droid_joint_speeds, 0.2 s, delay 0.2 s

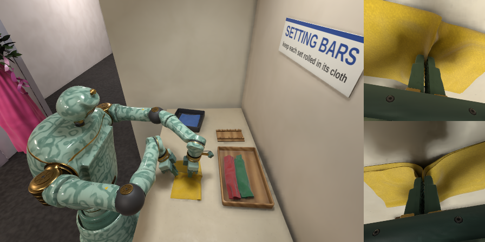R joints 108 16 -98 108 100 -100 124, 512 -10 49, 40 1 -92, -2 100 0, 4. L joints 107 -4 -101 47 -107 109 16, 584 -9 36, -17 -1 -99, 4 -100 0, 4. Torso joints 226. Base. Camera 616 -607 786, -8 82 -57, 100 5 -5

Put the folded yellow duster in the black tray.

[0.17, 0.00, 0.03, 0.09, 0.07, -0.07, 0.09, 0.99, 0.19, 0.09, 0.05, 0.23, -0.02, 0.00, 0.14, 0.99, 0.000, 0.000, 0.000, 0.00]
